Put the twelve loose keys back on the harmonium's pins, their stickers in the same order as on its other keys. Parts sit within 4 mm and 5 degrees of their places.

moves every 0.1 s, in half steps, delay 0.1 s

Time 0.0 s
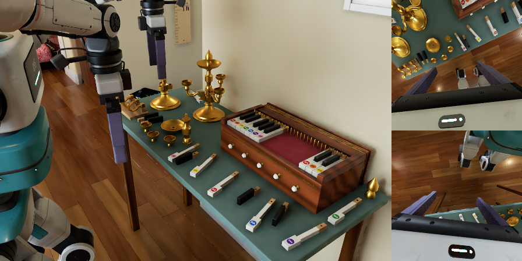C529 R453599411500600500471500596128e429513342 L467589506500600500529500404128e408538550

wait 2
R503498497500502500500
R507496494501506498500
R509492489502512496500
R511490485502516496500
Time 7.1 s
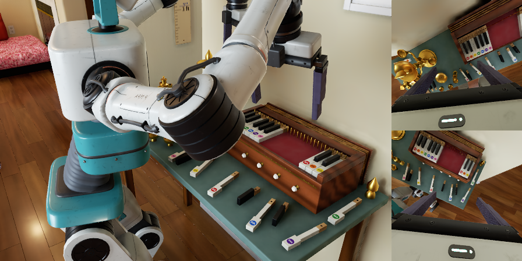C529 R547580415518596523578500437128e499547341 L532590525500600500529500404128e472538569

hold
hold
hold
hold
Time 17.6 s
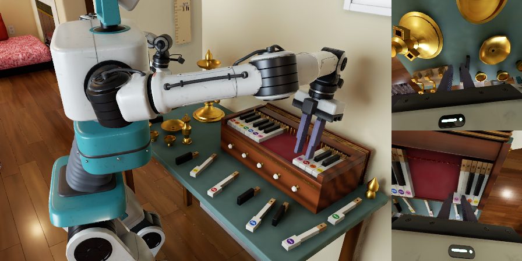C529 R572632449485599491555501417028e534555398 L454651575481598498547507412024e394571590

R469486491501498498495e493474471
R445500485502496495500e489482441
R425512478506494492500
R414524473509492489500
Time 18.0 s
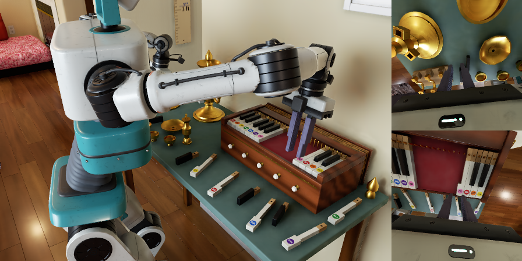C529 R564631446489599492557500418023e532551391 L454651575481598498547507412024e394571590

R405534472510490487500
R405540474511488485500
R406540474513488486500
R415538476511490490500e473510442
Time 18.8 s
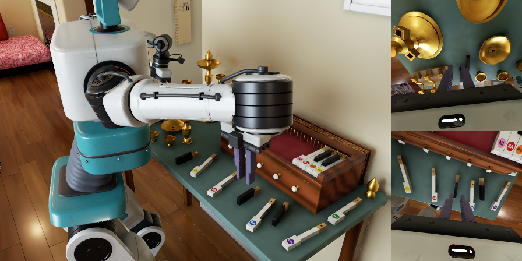C529 R529647436507600506567499426023e522554362 L454651575481598498547507412024e394571590

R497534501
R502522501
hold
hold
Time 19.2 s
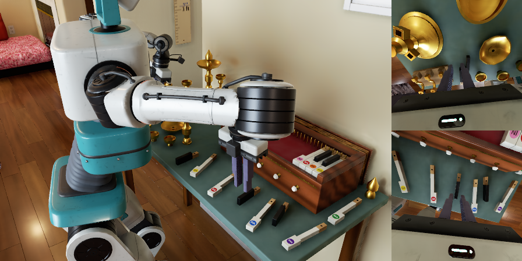C529 R529651436507600505567499426023e523556363 L454651575481598498547507412024e394571590

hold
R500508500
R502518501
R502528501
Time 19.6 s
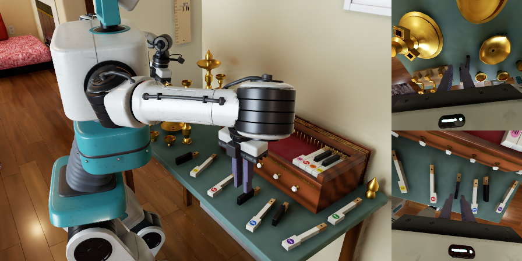C529 R529653436507600505567499426023e523556363 L454651575481598498547507412024e394571590

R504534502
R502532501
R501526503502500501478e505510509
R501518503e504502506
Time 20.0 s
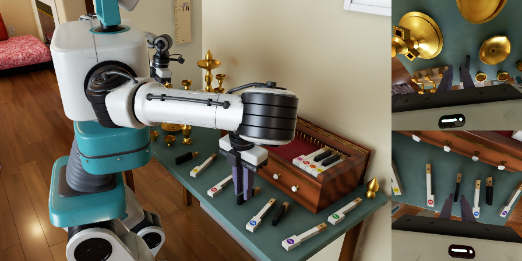C529 R530660437506600506567500426023e525560365 L454651575481598498547507412024e394571590

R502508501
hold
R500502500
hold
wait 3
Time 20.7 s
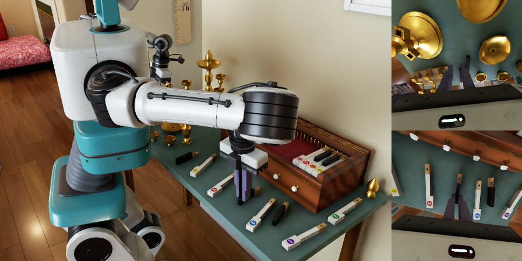C529 R530661437506600506567500426011e525560366 L454651575481598498547507412024e394571590

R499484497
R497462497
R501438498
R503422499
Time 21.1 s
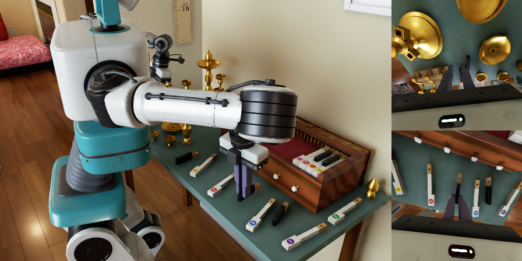C529 R530653436507600506567500426011e523557363 L454651575481598498547507412024e394571590

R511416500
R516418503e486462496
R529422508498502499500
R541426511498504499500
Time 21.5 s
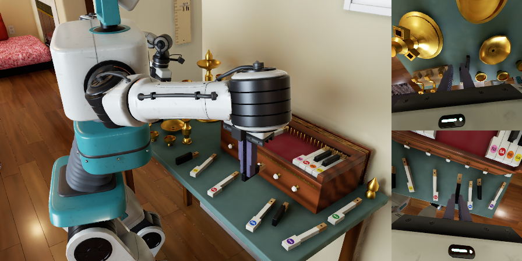C529 R534635437507600506567500425011e520549361 L454651575481598498547507412024e394571590

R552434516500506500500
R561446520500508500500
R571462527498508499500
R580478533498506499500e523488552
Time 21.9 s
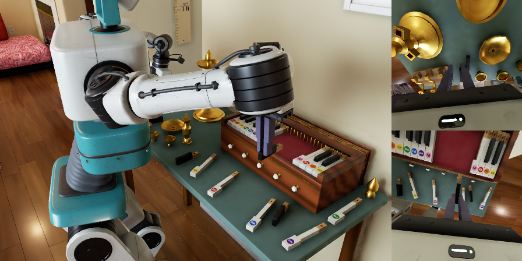C529 R545624441507600505563500422011e521545364 L454651575481598498547507412024e394571590

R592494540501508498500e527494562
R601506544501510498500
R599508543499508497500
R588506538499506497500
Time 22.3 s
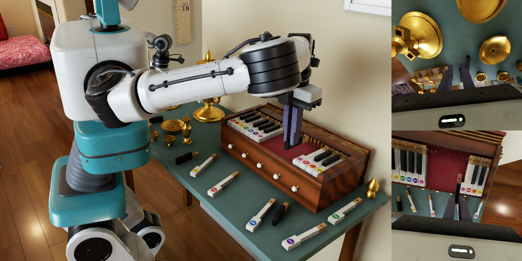C529 R568623451506600503558499418011e529545382 L454651575481598498547507412024e394571590

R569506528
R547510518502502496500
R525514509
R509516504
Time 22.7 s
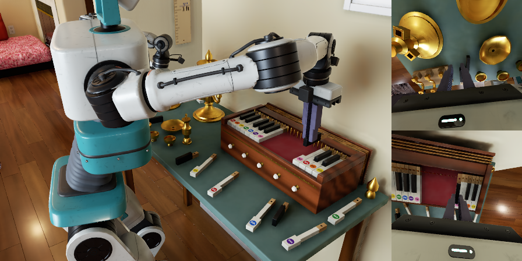C529 R578625455507600504556499417011e532549391 L454651575481598498547507412024e394571590

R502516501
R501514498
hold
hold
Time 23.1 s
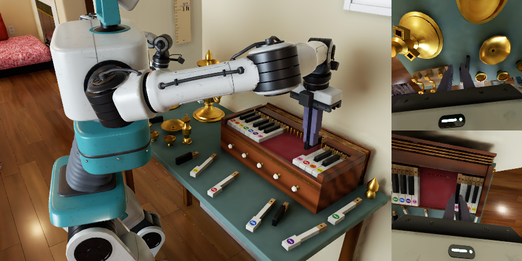C529 R579627455508600504556499417011e532550391 L454651575481598498547507412024e394571590

hold
R498502499
R498504499
R499510497
R500514500
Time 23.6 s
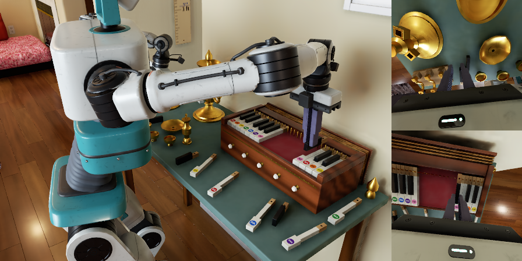C529 R579628455508600504556499417011e532550391 L454651575481598498547507412024e394571590

R500520500
R500522500
R501520498
R501518498
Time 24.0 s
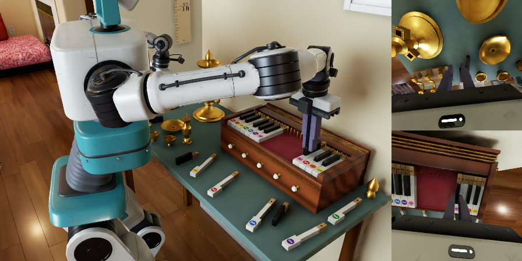C529 R579633455508600504556499417011e532552391 L454651575481598498547507412024e394571590

R501512498
R501506498
hold
R501502498
hold
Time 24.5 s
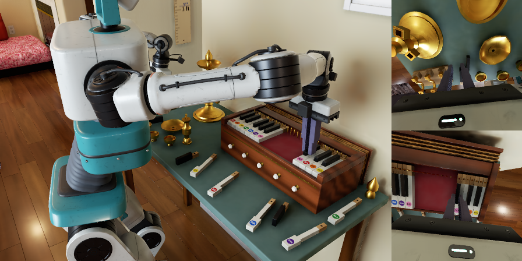C529 R579635455508600504556499417011e533553391 L454651575481598498547507412024e394571590

hold
R501502498498500499510
R501502498498500499504
hold
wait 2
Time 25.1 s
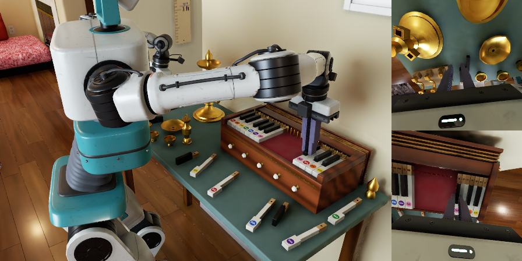C529 R579635455508600504556498417020e533553391 L454651575481598498547507412024e394571590

hold
R499498502
hold
hold
hold
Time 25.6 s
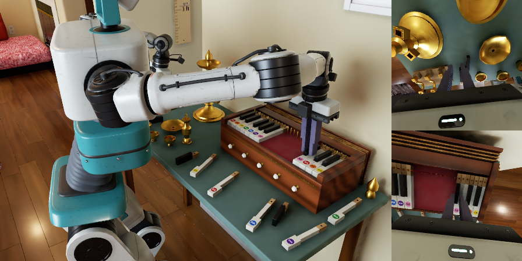C529 R579635455508600503556498417015e533553391 L454651575481598498547507412024e394571590

R500486500
R497472497
R487472479
R473484458499500502518
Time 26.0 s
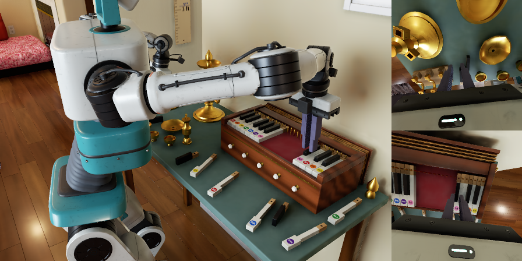C529 R578631454508600504556498417015e532552390 L454651575481598498547507412024e394571590

R458494427e475484422
R448506403e463490399
R447518392500504504500e458504397
R453530388497508507500
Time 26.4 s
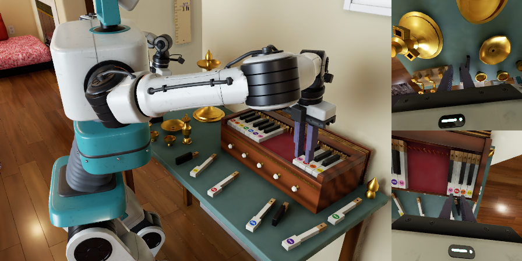C529 R568631437508600503556499417032e527549374 L454651575481598498547507412024e394571590

R460540387495510511500
R465546386495510511500
R468550394497508507500
R474550406
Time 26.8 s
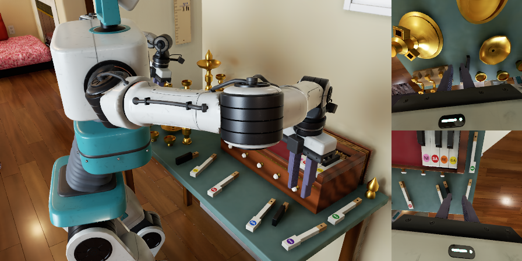C529 R559641409501600501549500413033e514556351 L454651575481598498547507412024e394571590

R481546428498502504500
R487542451
R494540473
R498534490498500499500
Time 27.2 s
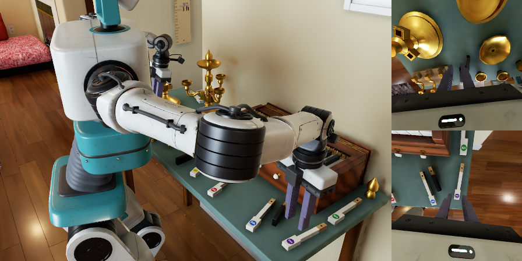C529 R556649398499600501549501413033e508560344 L454651575481598498547507412024e394571590

R501520498
hold
hold
hold
R499508502
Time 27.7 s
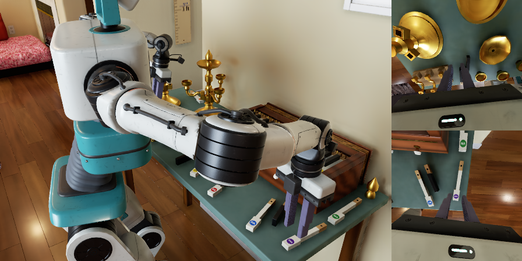C529 R556653397500600500549500413033e508561344 L454651575481598498547507412024e394571590

R499520502
R500530500
R501532498
R500532500
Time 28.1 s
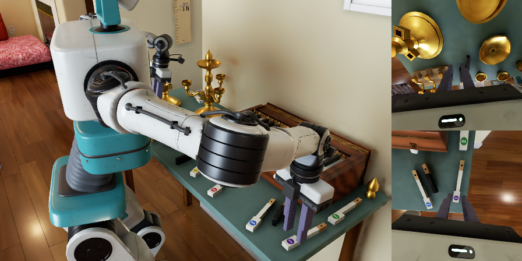C529 R556659397500600500549500413033e510563345 L454651575481598498547507412024e394571590

R500528500500500500467
R500518500
R500508500
hold
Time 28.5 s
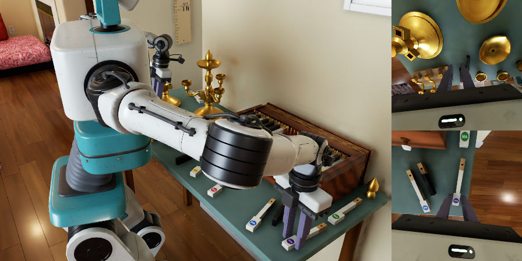C529 R556663397500600500549500413022e511564346 L454651575481598498547507412024e394571590

hold
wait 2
R500484500
R500464500
R501438503
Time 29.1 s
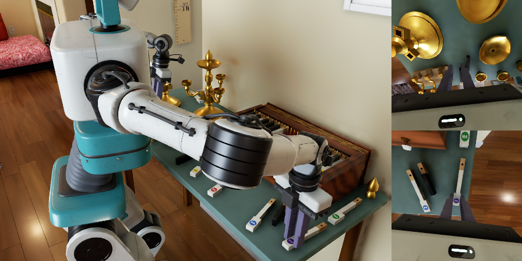C529 R556662397500600500549500413021e510564346 L454651575481598498547507412024e394571590

R503418503500498500500
R506408507499498502500e496470500
R510410511498498504500
R514416517
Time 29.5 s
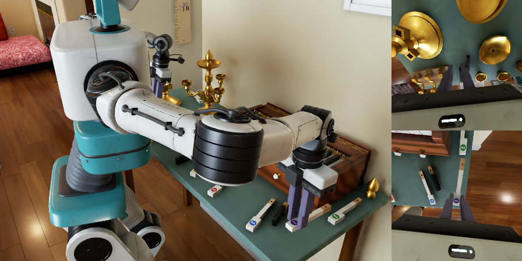C529 R557645398500600500549500413021e508560344 L454651575481598498547507412024e394571590

R516426524498498504500
R521436533
R527446542499498502500
R530458557499496502500
